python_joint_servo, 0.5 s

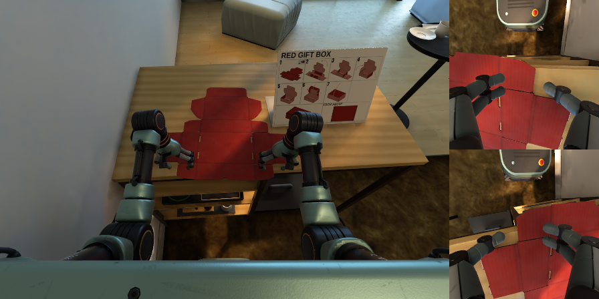R joints 15 -2 90 11 -108 -85, 480 -181 853, -7 20 -98, 4 98 20, 59, tips 0 -39 137, 12 37 139, -12 37 139. L joints 16 -4 88 8 -108 -87, 485 168 853, -8 -20 -98, 0 98 -20, 60, tips 0 39 138, 12 -38 138, -12 -38 138. Torso joints 784. Base. Head 0 57. Camera 123 0 1532, 54 0 -84, 0 -100 0
right.servo_j([0.259, -0.027, 1.571, 0.188, -1.892, -1.480])
right.gripper.move(0.059)
right.move_thumb(0.000, -0.039, 0.137)
right.move_index(0.012, 0.037, 0.139)
right.move_middle(-0.012, 0.037, 0.139)
left.servo_j([0.281, -0.066, 1.538, 0.144, -1.890, -1.518])
left.gripper.move(0.060)
left.move_thumb(0.000, 0.039, 0.138)
left.move_index(0.012, -0.038, 0.138)
left.move_middle(-0.012, -0.038, 0.138)
torso.move(0.784)
base.move(0.000, 0.000, 0.000)
head.move(-0.002, 0.999)

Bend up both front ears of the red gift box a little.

right.servo_j([0.256, -0.030, 1.567, 0.186, -1.885, -1.483])
right.gripper.move(0.045)
right.move_thumb(0.000, -0.030, 0.131)
right.move_index(0.012, 0.028, 0.131)
right.move_middle(-0.012, 0.028, 0.131)
left.servo_j([0.282, -0.064, 1.531, 0.146, -1.883, -1.520])
left.gripper.move(0.045)
left.move_thumb(0.000, 0.030, 0.131)
left.move_index(0.012, -0.028, 0.130)
left.move_middle(-0.012, -0.028, 0.130)
base.move(0.000, 0.000, -0.001)
